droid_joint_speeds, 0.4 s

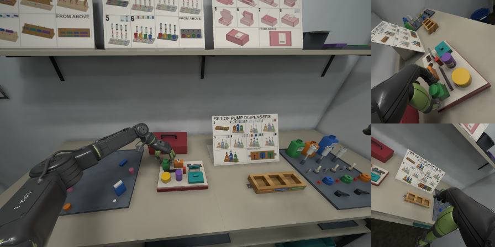R joints 120 72 -58 113 -81 115 -137, 333 -336 463, -1 0 -100, 100 0 -1, 96, tips 15 -12 123, 21 106 124, 4 106 125, -13 107 122, -28 104 102. L joints 73 42 -77 67 109 -65 -60, 567 207 85, 0 0 -100, -24 97 0, 36, tips 15 -21 124, 24 -72 125, 7 -72 125, -10 -41 65, -22 -39 58. Torso joints 463. Base. Head 10 30. Camera 113 14 606, 85 15 -51, 17 -99 0

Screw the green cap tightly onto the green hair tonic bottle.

[0.00, 0.00, 0.00, -0.01, -0.01, 0.00, 0.00, 0.00, 0.000, 0.000, 0.000, 0.000, 0.000, 0.000, 0.000, 0.000, 0.000, 0.000, 0.000, 0.000, 0.000, 0.000, 0.000, 0.10, 0.31, -0.32, 0.81, -1.11, 0.72, 2.32, 0.64, 0.000, 0.000, 0.000, 0.000, 0.000, 0.000, 0.000, 0.000, 0.000, 0.000, 0.000, 0.000, 0.001, 0.000, 0.004, -0.001, 0.000, 0.000, 0.000, 0.00, 0.00]
